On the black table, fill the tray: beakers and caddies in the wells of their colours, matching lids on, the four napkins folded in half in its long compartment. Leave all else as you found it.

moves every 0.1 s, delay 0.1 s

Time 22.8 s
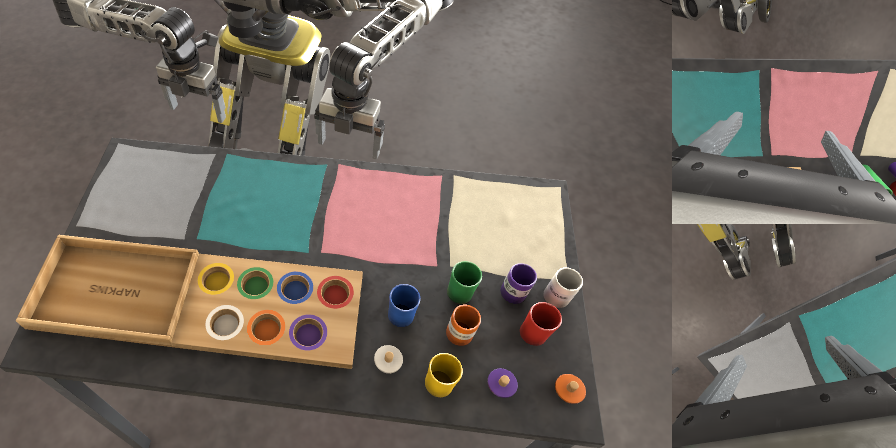C555 R425715477500600500594500465110e364671515 L509713449501600500594499465110e551658507

hold
R497500502500498500500
R493499505500496500500
R487499508500493500500
R482498511500491500500
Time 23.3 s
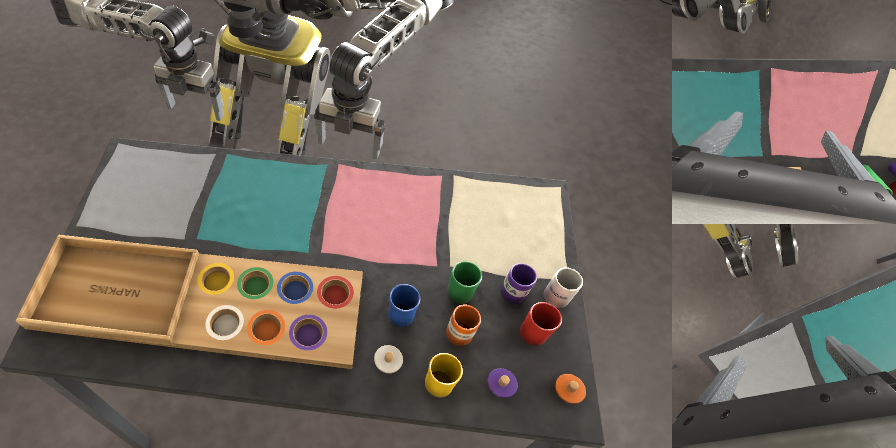C555 R423715479500600500595500469110e362671516 L509713449501600500594499465110e551658507

R477498514500489500500
R474497517500486500500
R472497518500484500500
R471497518501484500500
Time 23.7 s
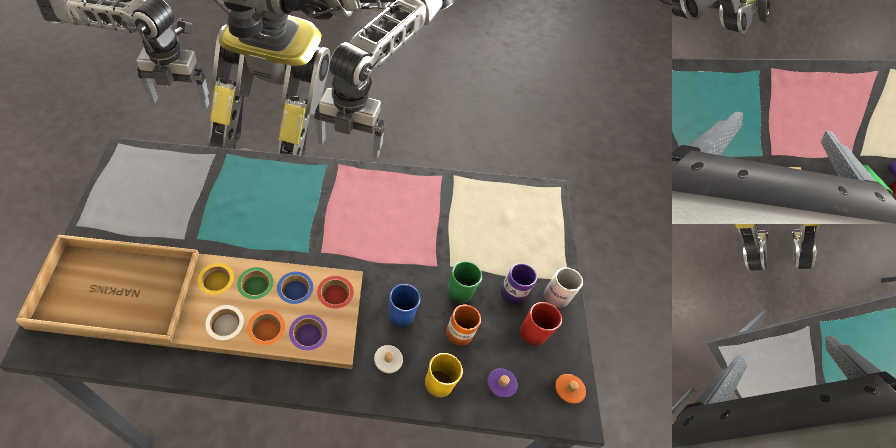C555 R411713486500600499600500491110e349672522 L509713449501600500594500465110e551658507

R470497518501485501500
R470497519500485501500
R471497519500484500500e474494524
R471496518501484500500e475488527
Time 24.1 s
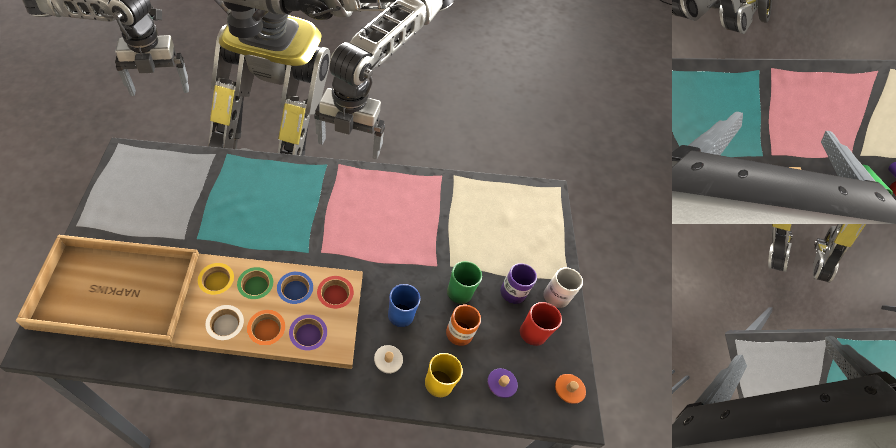C555 R400712494500600500599500511110e340673528 L509713449501600500594500465110e551658507

R471496518501485500500
R470497519500485500500
R470497519500484501500
R471497518500484501500
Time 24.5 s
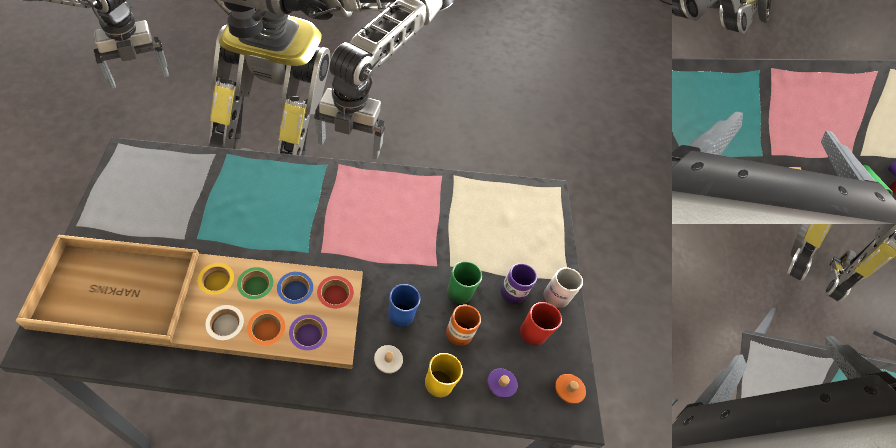C555 R387711502500600499594500534110e330672540 L509713449501600500594500465110e551658507

R472497518501485500500
R472497518501486500500
R475497516500487501500
R480498512500489501500
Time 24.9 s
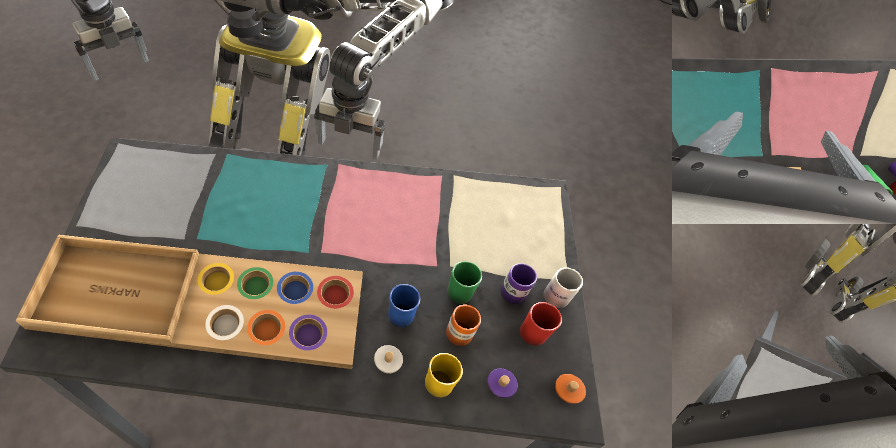C555 R375709510500600500584500554110e322674552 L509713449501600500594499465110e551658507

R485499509500492500500
R489499506501495500500
R494499504501497500500
hold
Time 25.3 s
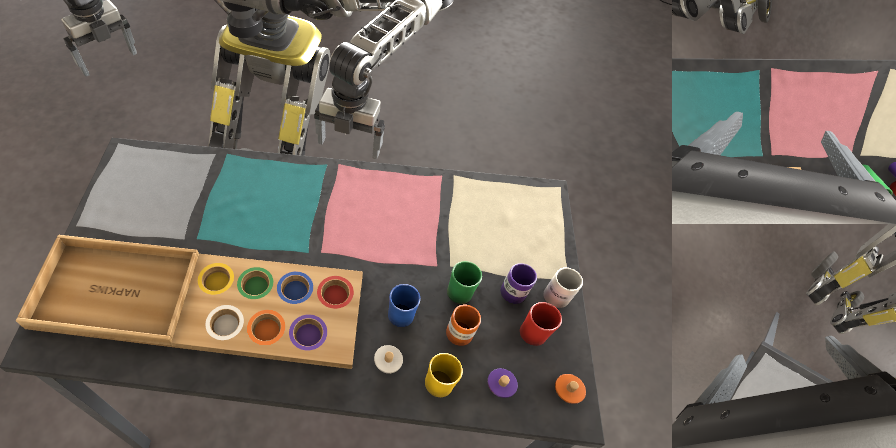C555 R369709514500600500577500564110e318676560 L509713449501600500594499465110e551658507

hold
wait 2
L501500500
L503499501499499500500
L505499501499498500500
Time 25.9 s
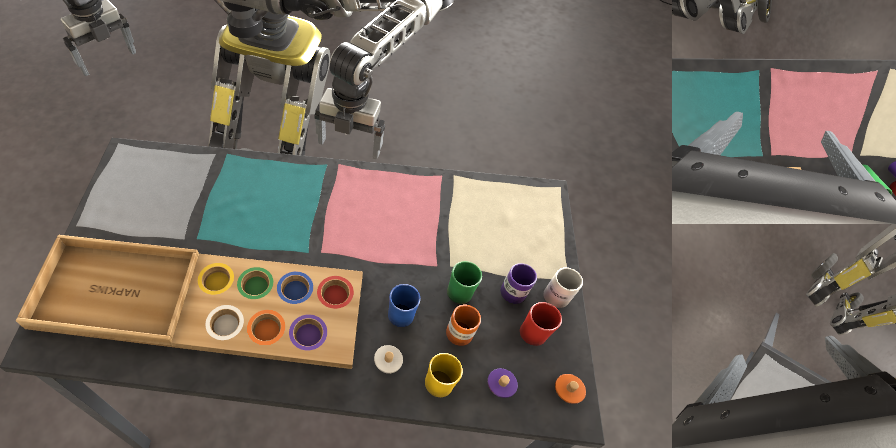C555 R369709514500600500577500564110e318676560 L509713449501600500594499465110e551658507

L507499502499497499500e503499505
L509499502499496499500e503498507
L510498503498496499500e505501508
L511498503498495500500e506503509
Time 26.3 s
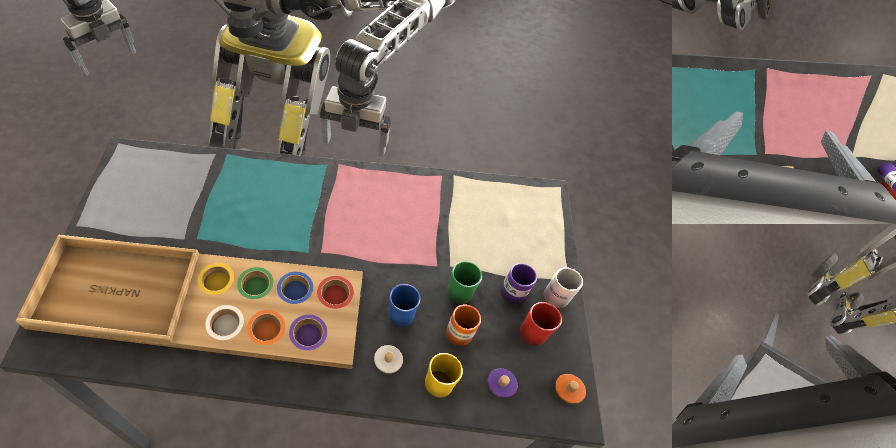C555 R369709514500600500577500564110e318676560 L512712449501600498595498470110e552658509

L512499504498494500500e507503510
L513500504498494499500e507504510
L513500505498494499500e507505511
L512501506498494500500e508507512
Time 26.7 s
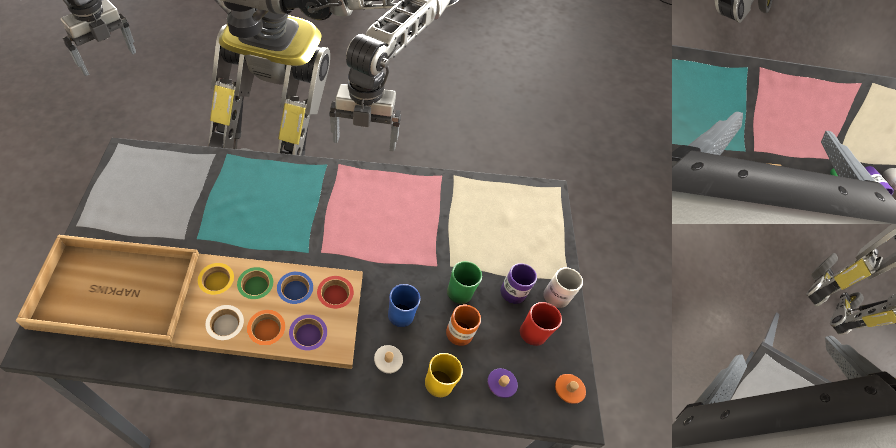C555 R369709514500600500577500564110e318676560 L518712451502600495598497478110e555660514

L511502506498493501500e508508511
L510503505498493501500e507508510
L508504505498494501500e507511509
L506505505498494501500e507513509
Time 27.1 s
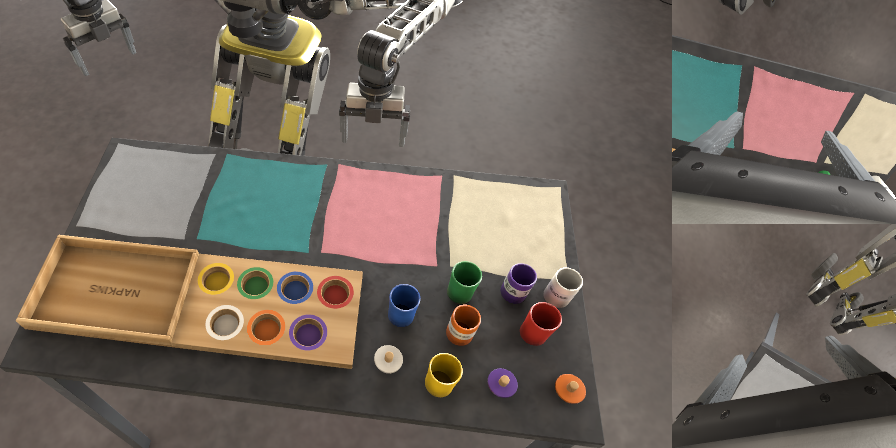C555 R369709514500600500577500564110e318676560 L522713453502600491599497488110e559663519

L504506505498494501500e506513507
L502506504498495501500e506515506
L499506503498496502500e505516504
L496506503497496502500e504516503
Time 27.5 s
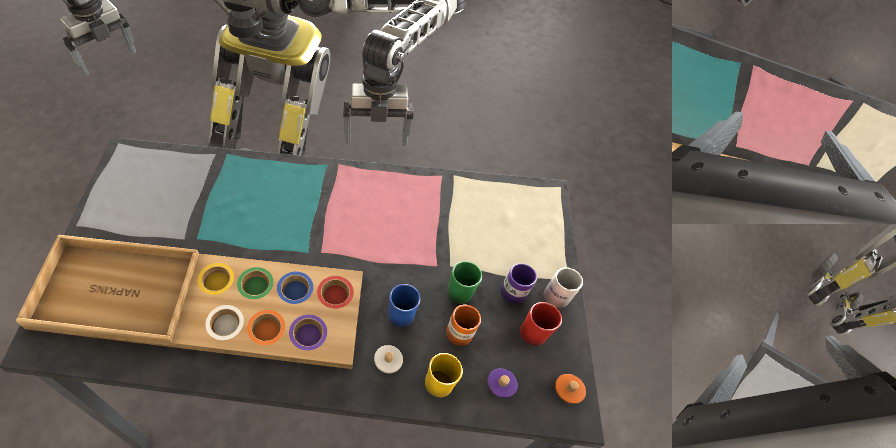C555 R369709514500600500577500564110e318676560 L524715455500599488600499496110e562669522

L494506502497496502500e503516501
L491505500497497502500e502516498
L490504499498498501500e501514496
L488503499497499501500e500513494
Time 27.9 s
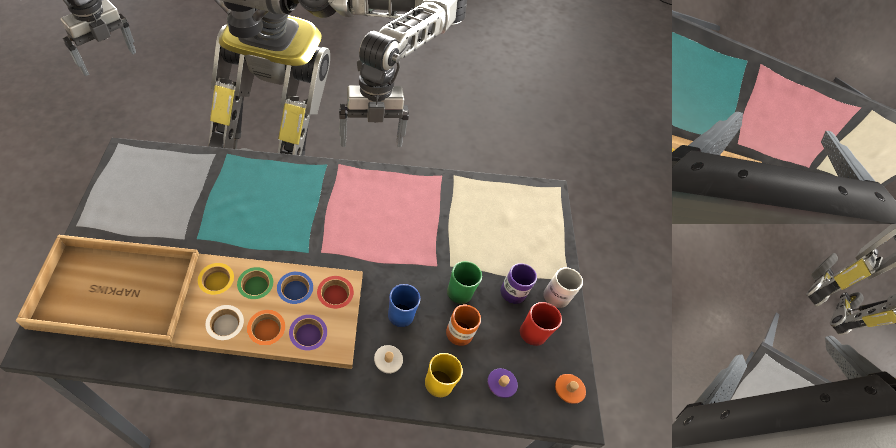C555 R369709514500600500577500564110e318676560 L521717456498599484600503501110e563676522

L487502498497499501500e499512493
L486500497496500501500e499509493
L485500498496500500500e499507493
L485498497496500500500e498506492
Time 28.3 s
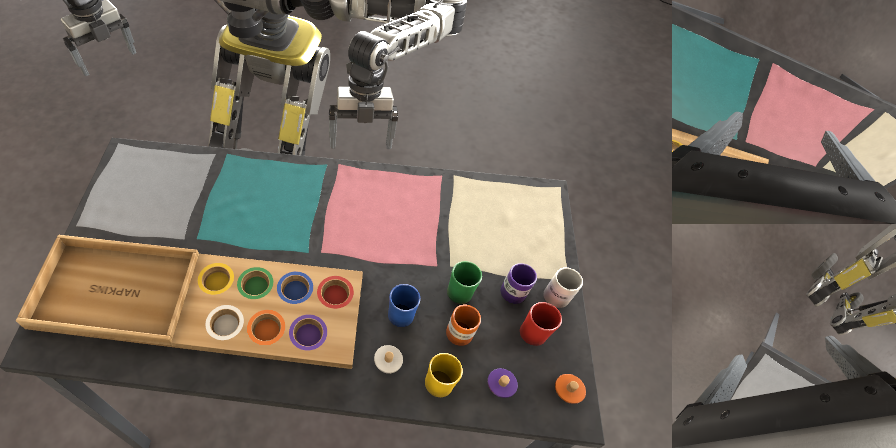C555 R369709514500600500577500564110e318676560 L515718455497598479600504502110e563681520

L486497497496501500500e497505491
L487496497496501500500
L487495497496501499500
L488495497496500499500
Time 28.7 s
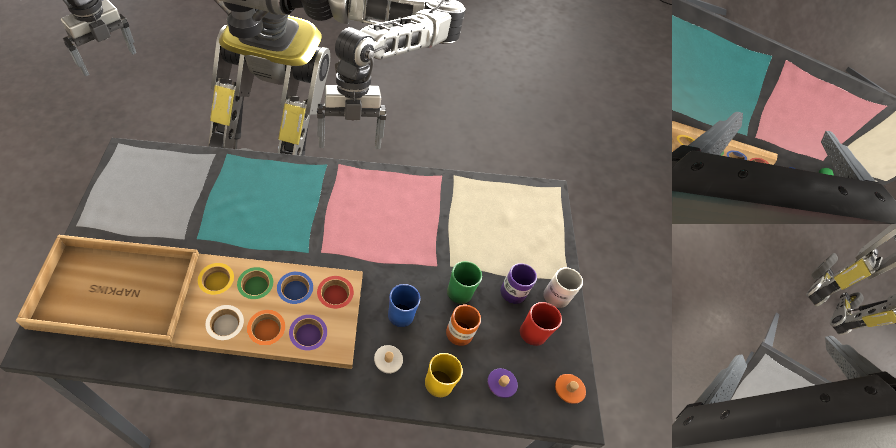C555 R369709514500600500577500564110e319676560 L509717454497596473600503501110e562683516

L489495497496500499500e497501493
L491495498496501499500e497500493
L492495498496501499500e497501493
L493495498497500499500e497502493
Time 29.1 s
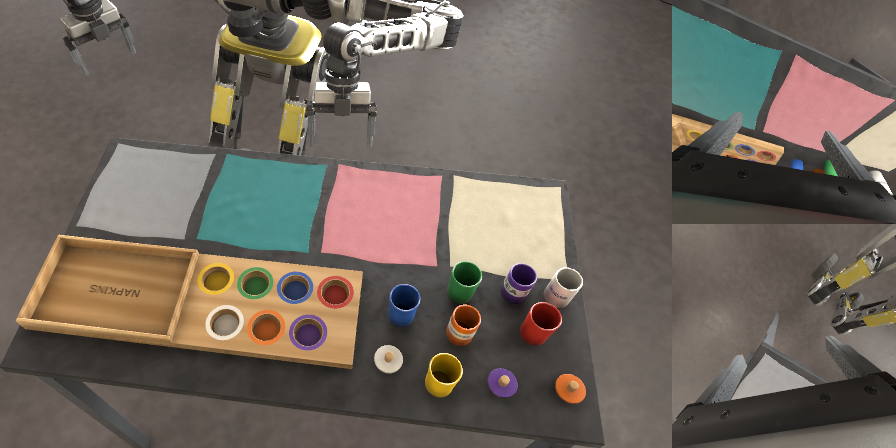C555 R369709514500600500577500564110e318676560 L504714453498594467600502500110e560684513

L494495498497500499500
L495496499
L496498499498501499500
L498498499
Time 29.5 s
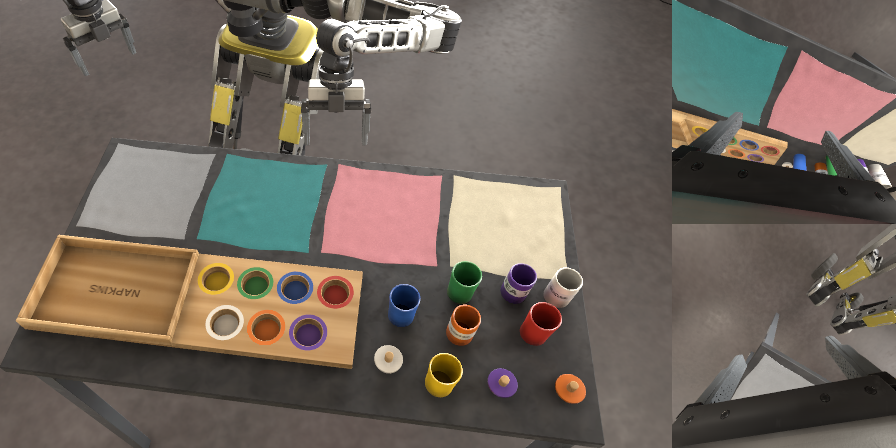C555 R369709514500600500577500564110e318676560 L502713452500593464600500500110e559685510

L499499500
hold
hold
B500500502
B500500507
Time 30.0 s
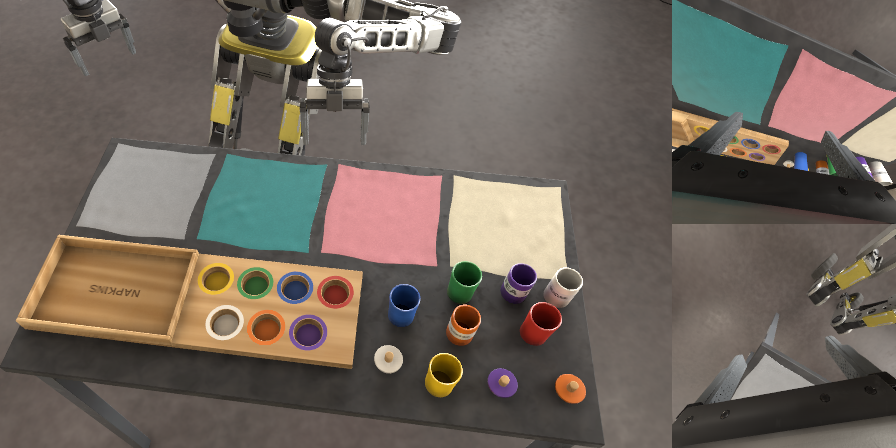C555 R369709514500600500577500564110e318676560 L502712452500593463600500499110e559685510

B500500514
B500500522
B500500530
L501500500 B500500537
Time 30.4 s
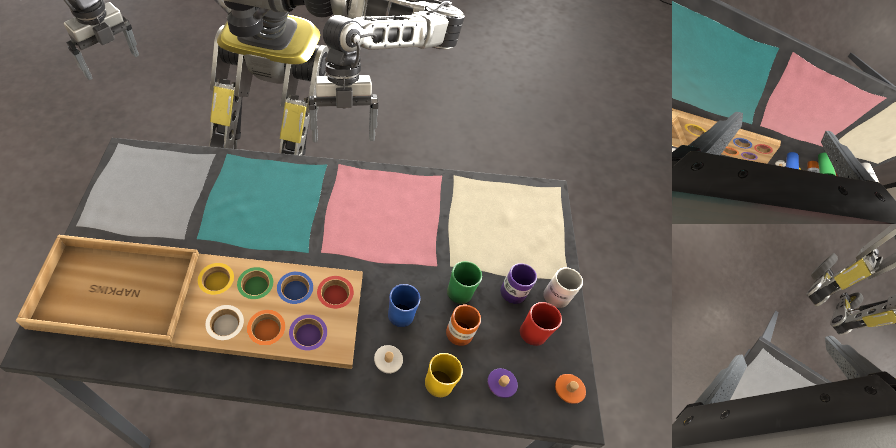C555 R372709510500600500574500567110e319676556 L508712455502593463600500504110e561685514

B500500544
L501500500500499500500 B500500551
B500500557
R501500499 B500500562
